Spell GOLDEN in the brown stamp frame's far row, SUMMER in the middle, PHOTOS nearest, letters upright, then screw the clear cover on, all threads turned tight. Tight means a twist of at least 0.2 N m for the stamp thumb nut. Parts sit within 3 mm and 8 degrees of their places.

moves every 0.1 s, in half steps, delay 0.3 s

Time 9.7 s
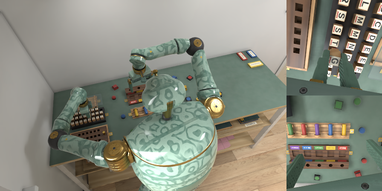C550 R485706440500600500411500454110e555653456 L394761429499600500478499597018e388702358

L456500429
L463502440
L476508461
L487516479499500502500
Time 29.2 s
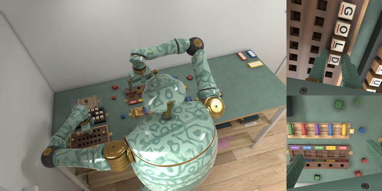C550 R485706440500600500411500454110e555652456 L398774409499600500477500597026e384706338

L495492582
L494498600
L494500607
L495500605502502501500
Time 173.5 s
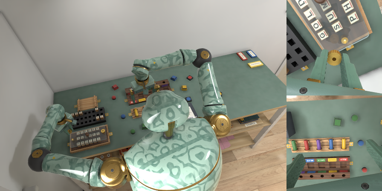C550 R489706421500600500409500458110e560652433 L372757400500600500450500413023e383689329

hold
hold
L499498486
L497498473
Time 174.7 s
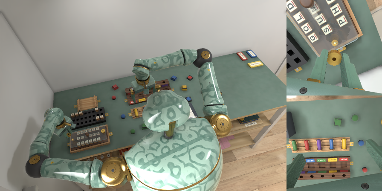C550 R489706421500600500409500458110e560652433 L372757394500600500450500413023e382689323

L506542494
L502526497
L501518498
L502514501500508500500
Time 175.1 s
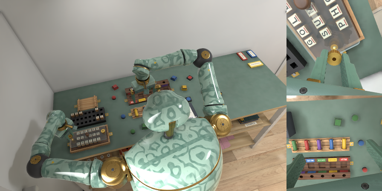C550 R489706421500600500409500458110e560652433 L373763393500600500450500413023e382691323

L500506500500544500500
L499502497500584500500
L499500497500604500500
L498498499499608502500
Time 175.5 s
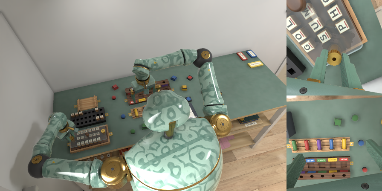C550 R489706421500600500409500458110e560652433 L373767394500600500445500417023e382692324

L500498500499608502500e500502500
L500498500500608500500
L500498500500608500500
L501498498502608501500
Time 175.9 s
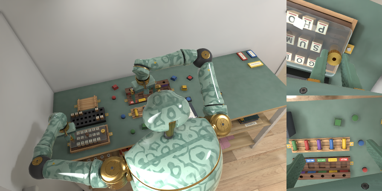C550 R489706421500600500409500458110e560652433 L373767393500600500405500468023e382695323

L501498498502608501500
L501498498499608502500
L500498500499608502500e501502498
L500498500500608500500
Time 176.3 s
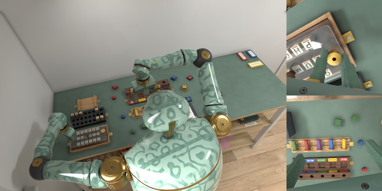C550 R489706421500600500409500458110e560653433 L373767393500600500411500546023e382696323

L501498498500608500500
L501498498500610500500
L501498498500608500500
L501498498500608500500
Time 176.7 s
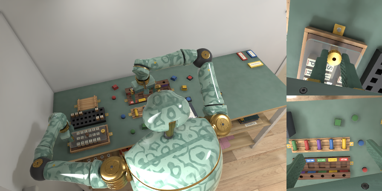C550 R489706421500600500409500458110e560652433 L373767393500600500481500598023e382697323

L501498498500608500500e500500500
L501498498500608500500
L501498498500608500500
L501498498500608500500
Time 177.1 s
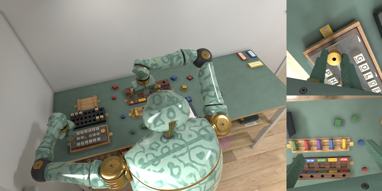C550 R489706421500600500409500458110e560652433 L373767393500600500558500582023e383700322

L501498498499608502500
L501498498499600502500
L501498498500564500500
L499498497500524500500
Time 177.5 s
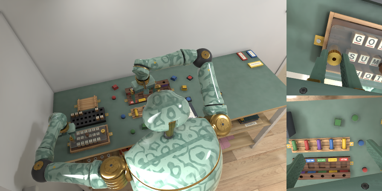C550 R489706421500600500409500458110e560652433 L373767393500600500597500525023e383701322

hold
hold
L500498500500500500511
hold
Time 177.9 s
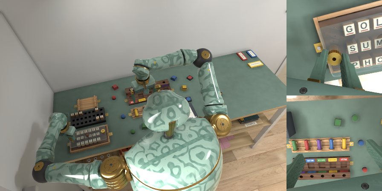C550 R489706421500600500409500458110e560652433 L373767393500600500597500477023e383702322

L502496501
L503498499500490500500
L503498499500452500500
L500498500500412500500e499488502
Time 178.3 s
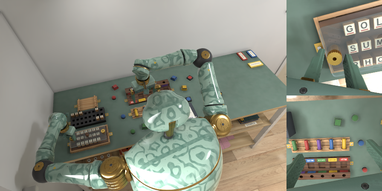C550 R489706421500600500409500458110e560652433 L373767393500600500597500476034e383702322

L500498500502392501500
L500500500502388501500
L501500498500388500500
L501498498500388500500
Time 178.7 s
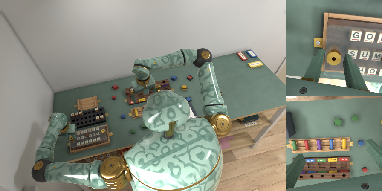C550 R489706421500600500409500458110e560652433 L373767394500600500598500520034e383701322

L500498500500388500500e499488502
L500500500500386500500
L500498500500386500500
L501498498501388498500
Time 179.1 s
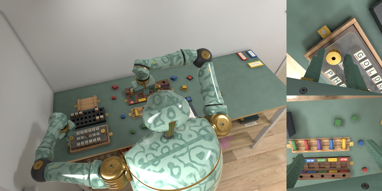C550 R489706421500600500409500458110e560652433 L373767394500600500560500580034e383700322

L503498499501388498500
L503500499500388500500e500488504
L500500500500388500500
L500498500500388500500
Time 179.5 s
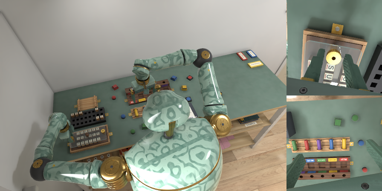C550 R489706421500600500409500458110e560653433 L373767394500600500480500598034e382698322

L501498498500388500500
L501498498500388500500
L501500498500388500500
L500500500500388500500e501486503
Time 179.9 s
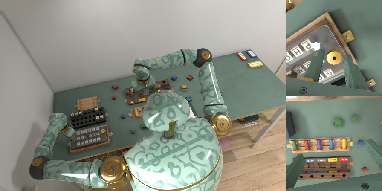C550 R489706421500600500409500458110e560653433 L373767394500600500409500542034e382696323

L500498500500388500500
L502498501501388498500
L503500499501388498500
L500498500502386501500
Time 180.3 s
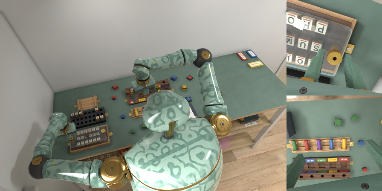C550 R489706421500600500409500458110e560652433 L373767394499600500408499461034e382694323

L500498500500388500500
L501498498500388500500e501484503
L501500498500388500500
L500498500500396500500
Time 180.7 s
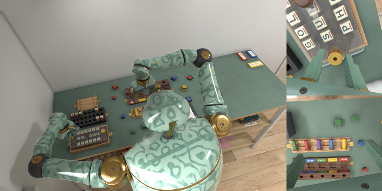C550 R489706421500600500409500458110e560652433 L373767394499600500468500405034e382693324

L500498500500434500500
L503498499502474501500
hold
L500498500500500500481
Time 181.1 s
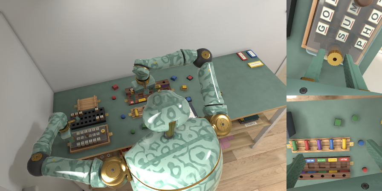C550 R489706421500600500409500458110e560652433 L373767393500600500543500410034e383690325

hold
hold
hold
L500500500500508500500
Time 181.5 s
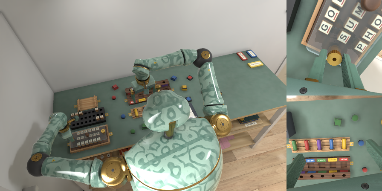C550 R489706421500600500409500458110e560652433 L373767394499600500548500412027e383690325

L500500500500548500500
L500500500500590500500
L500500500500608500500
L500500500500612500500
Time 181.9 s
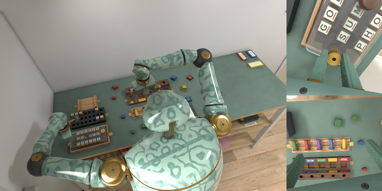C550 R489706421500600500409500458110e560652433 L373767394500600500542500409024e383690325

L500500500500614500500e500504496
L500500500500614500500
L500500500499612502500
L500500500499612502500
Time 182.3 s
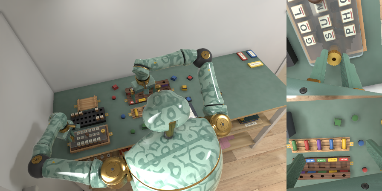C550 R489706421500600500409500458110e560652433 L373767394500600500465500406023e382692324

L500500500500612500500
L500500500500612500500
L502500501500614500500e500504500
L502500501500614500500
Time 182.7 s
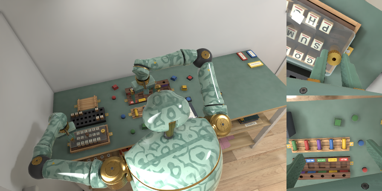C550 R489706421500600500409500458110e560652433 L373767393500600500407500464024e382694323

L502500501500612500500
L503500499500612500500
L503500499500614500500
L503500499499614502500
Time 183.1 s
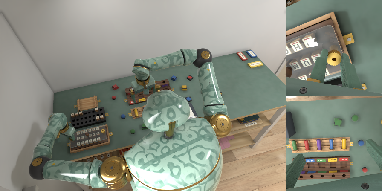C550 R489706421500600500409500458110e560653433 L373767393500600500411500545023e382696323

L503500499500612500500e500502500
L503500499500612500500
L503500499500612500500
L503500499500612500500
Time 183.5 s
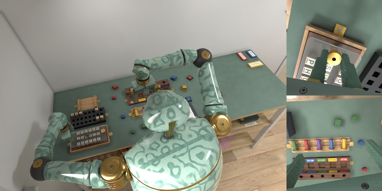C550 R489706421500600500409500458110e560653433 L373767394499600500473500596024e382698323

L502500497500612500500
L502500497500612500500
L501500498499614502500
L501500498499614502500e500502500
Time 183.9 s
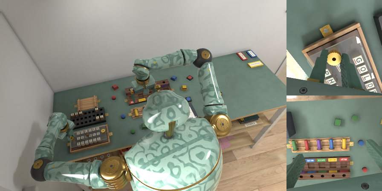C550 R489706421500600500409500458110e560653433 L373767394500600500544500590023e383699322

L499500497500612500500
L499500497500604500500
L499500497499566502500
L499500497499526502500
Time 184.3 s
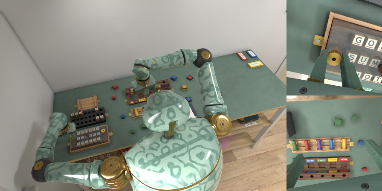C550 R489706421500600500409500458110e560653433 L373767394500600500596500527023e383701322

hold
hold
L499498497500498500511
hold
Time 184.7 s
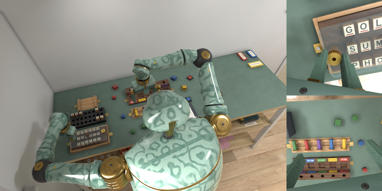C550 R489706421500600500409500458110e560653433 L374767394500600500597500477023e383702322

L500498500
L502498501499492502500
L500498500500454500500
L500498500500412500500
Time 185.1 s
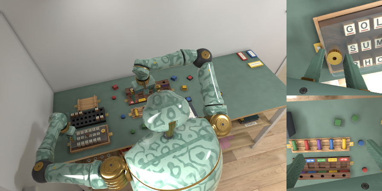C550 R489706421500600500409500458110e560653433 L373767393500600500597500477034e383702322

L500498500500392500500
L503498499500388500500e499488502
L501500498500388500500
L500500500502386501500
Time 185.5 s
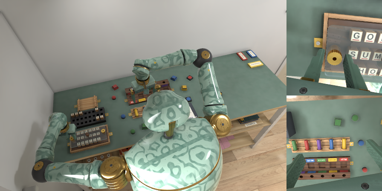C550 R489706421500600500409500458110e560653433 L373767394500600500598500520034e383701322

L500500500500386500500
L500498500500388500500
L503498499500388500500e500488500
L503500499500388500500
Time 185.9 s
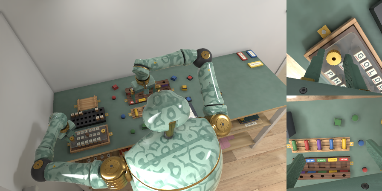C550 R489706421500600500409500458110e560653433 L373767394500600500550500587034e383699322

L500498500500388500500
L500500500500388500500
L500498500502388501500
L501498498502388501500e499486502
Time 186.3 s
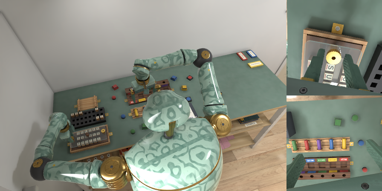C550 R489706421500600500409500458110e560652433 L373767394500600500470500595034e383698323

L501500498501388498500
L502500501501386498500
L501500498500386500500
L501498498500388500500
